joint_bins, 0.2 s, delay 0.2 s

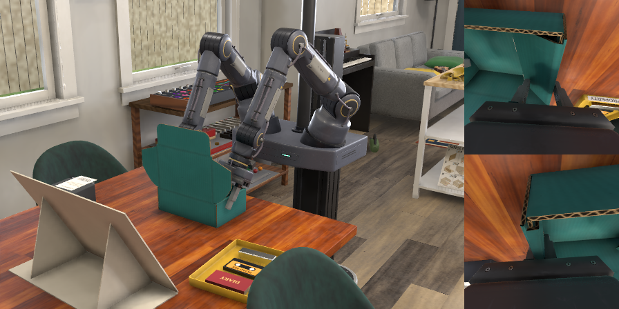R joints -24 64 -26 95 2 0 6, 580 -123 26, 48 3 -88, -6 100 0, 9. L joints -26 58 -24 99 25 1 -11, 565 90 63, 49 -10 -87, 0 99 -12, 48. Torso joints 510. Base. Camera 1763 1095 734, -74 -60 -31, -63 78 0

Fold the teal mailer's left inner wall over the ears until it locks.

128 128 128 128 128 128 128 16 129 133 128 127 129 123 130 93 128 128 128 128
